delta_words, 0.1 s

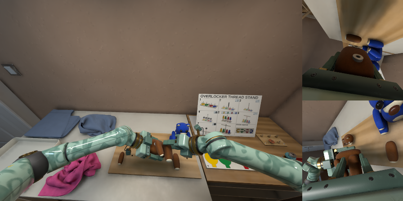R 87 469 251, -65 67 37, 71 70 -2, 41. L 44 514 247, 82 57 -4, 4 1 100, 74. Base. Camera 658, 0 62 79, 100 0 0

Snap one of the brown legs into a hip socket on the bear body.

R right 1 up 2 tipaway 0 L right 0 close 9
